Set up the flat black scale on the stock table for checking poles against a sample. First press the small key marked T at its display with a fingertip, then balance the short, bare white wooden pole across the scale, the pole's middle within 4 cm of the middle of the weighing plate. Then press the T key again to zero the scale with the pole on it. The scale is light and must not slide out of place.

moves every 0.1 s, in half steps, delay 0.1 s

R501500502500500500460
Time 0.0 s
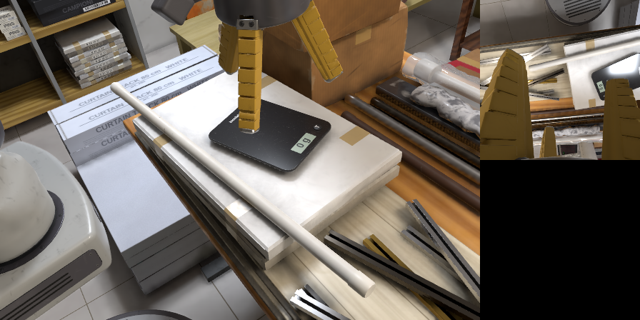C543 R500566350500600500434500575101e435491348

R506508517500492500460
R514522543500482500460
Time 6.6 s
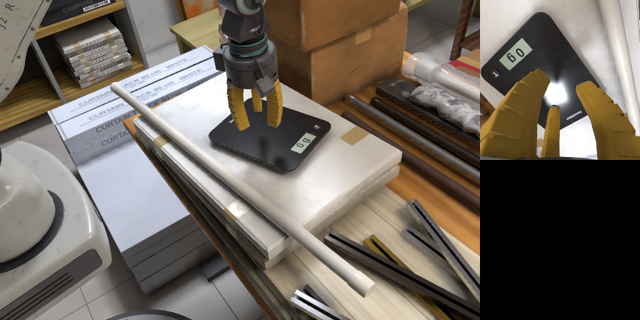C543 R484623410501600501416501446055e452511384

R406512479498484501500
R416516480498484501500
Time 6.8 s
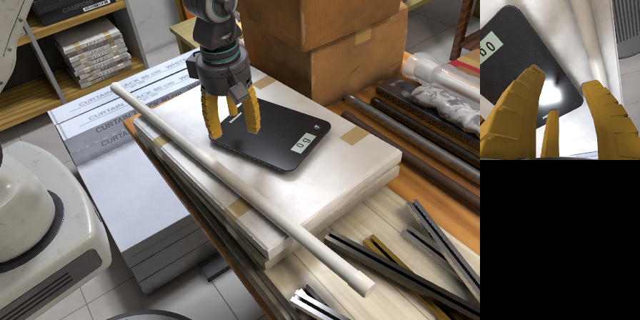C543 R476624409501600501418501443057e447508384

R432520485498486501500
R452520489498490501500
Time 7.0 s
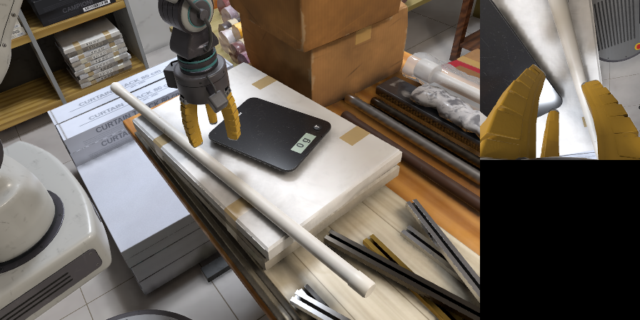C543 R468626407501600500421501438057e445507385

R475512494
hold
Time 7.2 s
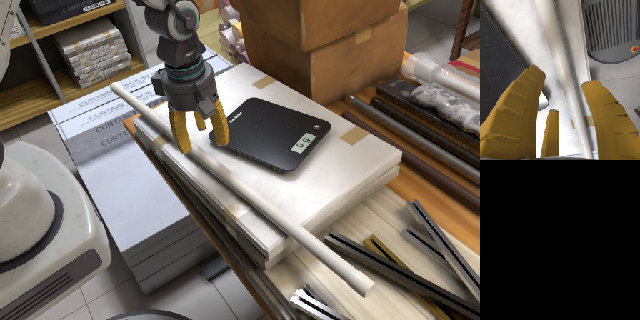C543 R465627406500600500423500437057e444507386

R501500497
hold
R502504499
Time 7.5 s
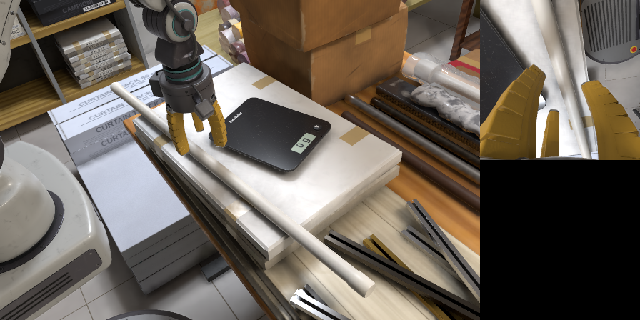C543 R465628406500600500423500437057e444507386

R501518497500498500500
R501532497
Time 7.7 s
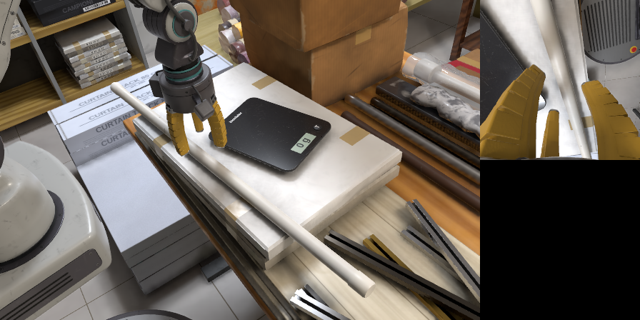C543 R465629406500600500423500436057e445508387

R501536497
R501532497
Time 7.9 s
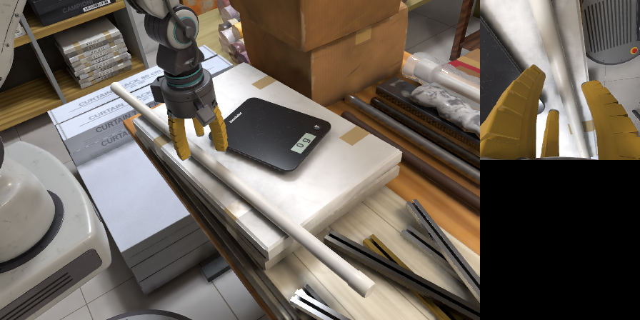C543 R465632406500600500423500436057e447511389

R501524497
R502518499
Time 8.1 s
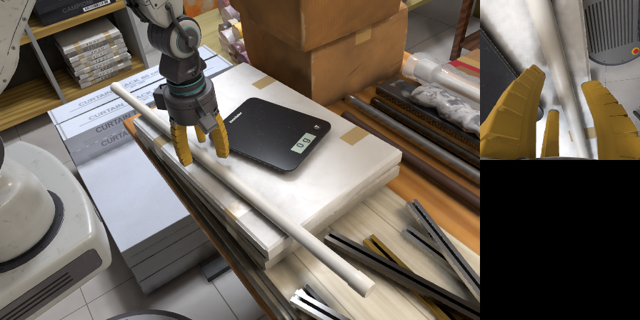C543 R465636406500600500423500436057e449513390

R500510500
hold
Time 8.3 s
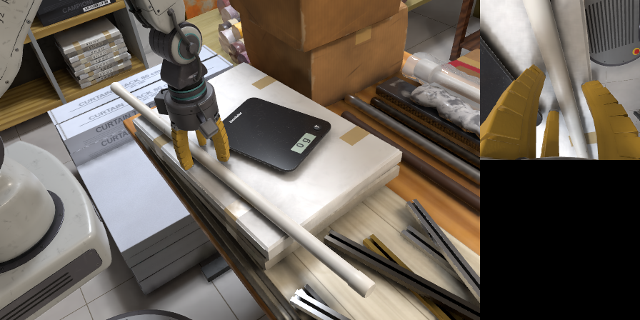C543 R465637406500600500423500436057e449514391

hold
hold
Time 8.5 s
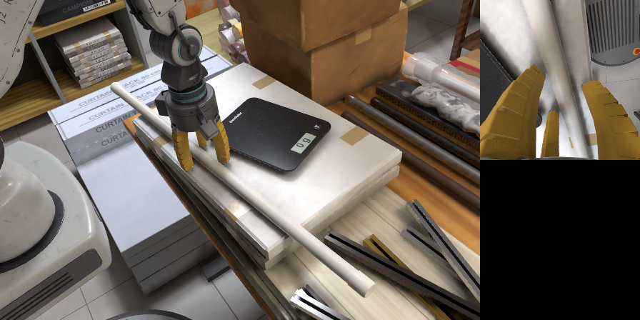C543 R465637406500600500423500436057e449514391

R502498499500500500462
hold
R502500499
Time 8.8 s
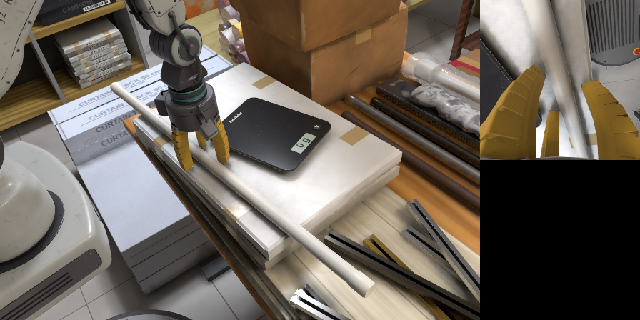C543 R465637406500600500423500436057e449514391

hold
hold
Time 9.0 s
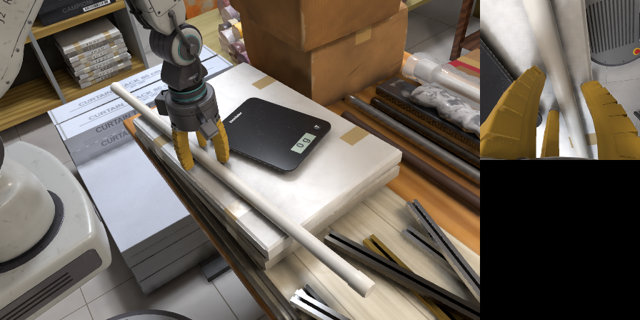C543 R465637406500600500423500436048e449514391

hold
hold
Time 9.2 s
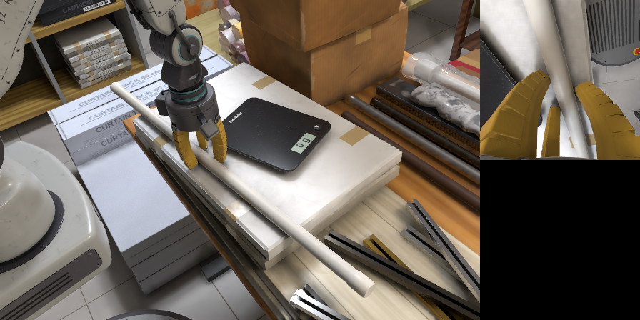C543 R465637406500600500423500436039e449514391

hold
R500494500
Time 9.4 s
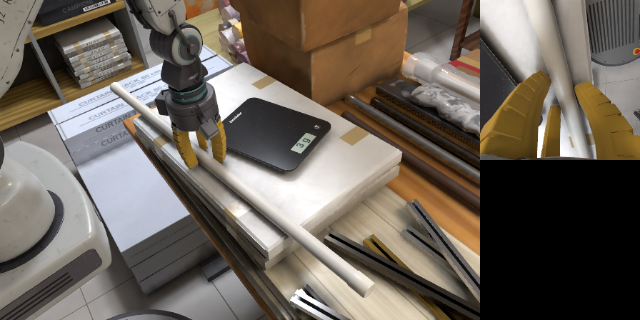C543 R465637406500600500423500436037e449513391

R500480500
R502462499
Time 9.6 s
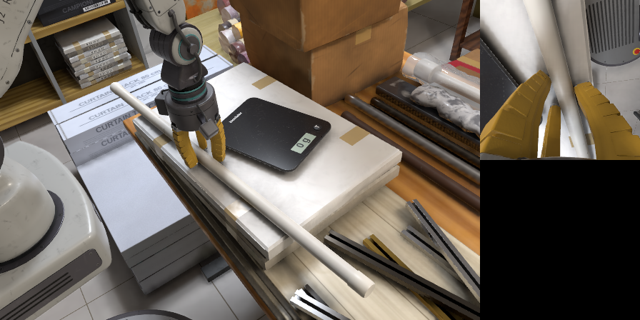C543 R465636406500600500423500436037e448512390

R501446497
R501452497
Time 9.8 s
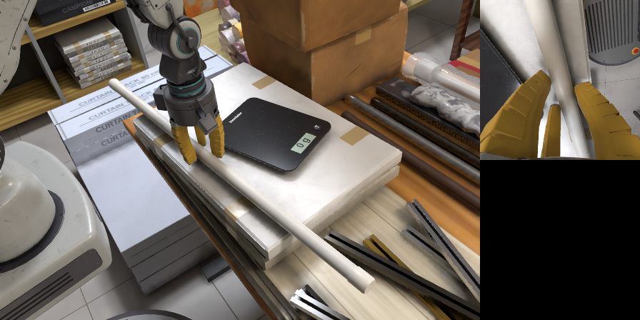C543 R465630406500600500423500436036e445508387

R499474498
hold
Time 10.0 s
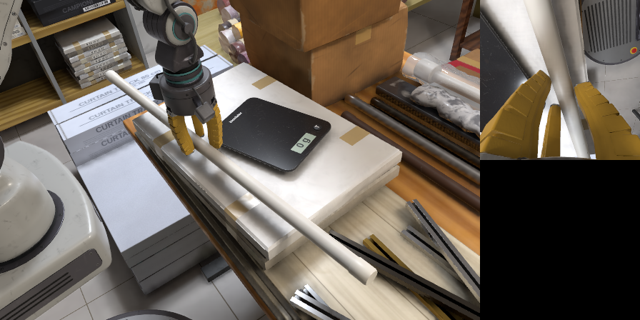C543 R465627406500600500423500436036e444506386

hold
hold
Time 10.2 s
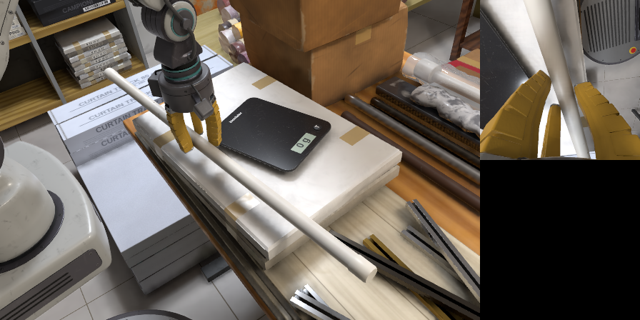C543 R465627406500600500423500436036e444506386

hold
R525492515500504500500
R549486531500508500500
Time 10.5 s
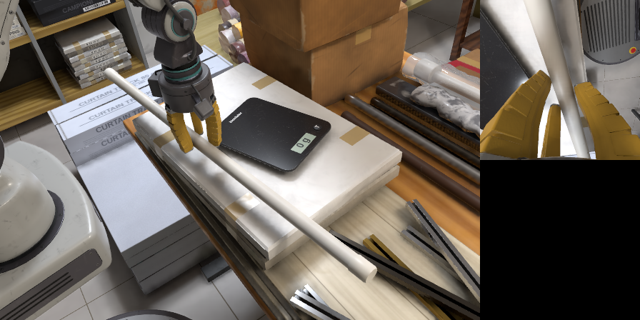C543 R467627407500600500422500437036e444507386

R563484539500512500500
R570488542500512500500
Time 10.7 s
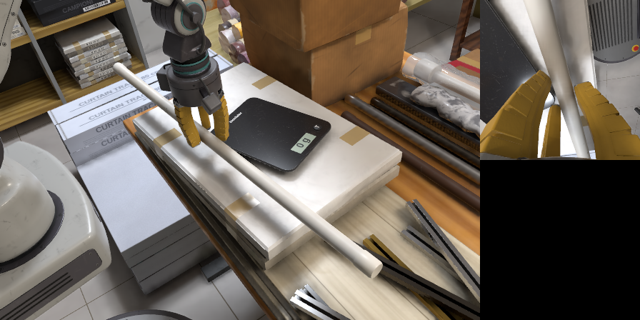C543 R472625410500600500421500439036e446509387

R571494544500512500500
R571500544502512499500
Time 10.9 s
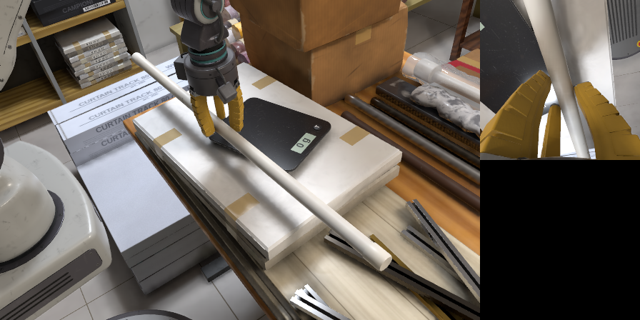C543 R481624416499600499417499444036e450512388

R563512539502514499500
R553522534502512499500
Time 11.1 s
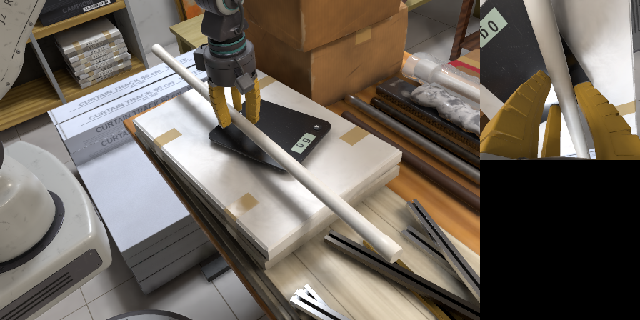C543 R488626421500600500414499449036e453517391

R537530522502508499500
R518530510
